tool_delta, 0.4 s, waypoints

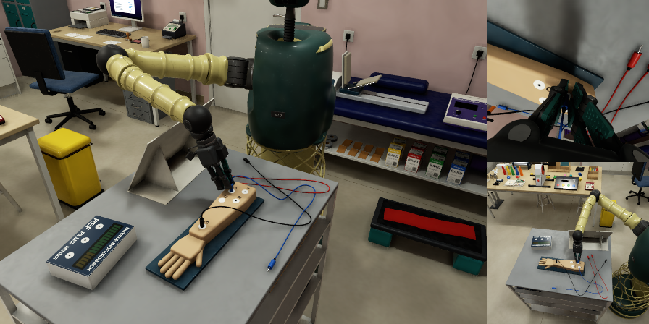R -66 714 985, 33 93 -13, 37 0 93, 12. Base. Camera 800, 0 54 84, 100 1 0

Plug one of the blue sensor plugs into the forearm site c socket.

R502501506499501500488 B500500500
